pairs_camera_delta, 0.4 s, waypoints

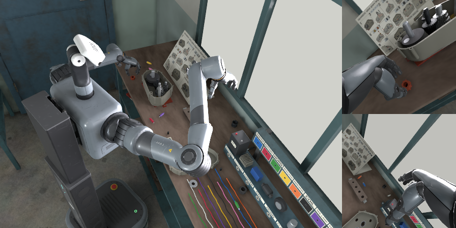R 208 -104 1249, -5 66 75, 72 -50 49, 96, tips 17 -13 122, 29 106 123, 6 107 125, -18 107 121. L -253 -271 1902, -4 66 75, -91 28 -30, 39, tips 17 -19 124, 26 -74 125, 6 -74 125, -13 -41 67. Base. Camera 1303, 5 -66 -75

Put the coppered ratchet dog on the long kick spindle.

R: position x=+0 y=+0 z=+0 | L: position x=-2 y=+20 z=+21 rotation rx=-0.1 ry=-0.1 rz=+0.6 grip=-1 thumb thumb_x=+0 thumb_y=+0 thumb_z=-1 index index_x=-1 index_y=+1 index_z=+0 middle middle_x=+0 middle_y=+1 middle_z=+0 ring ring_x=+0 ring_y=+0 ring_z=+0 | base forward=+0 left=+0 turn_left=+0.0
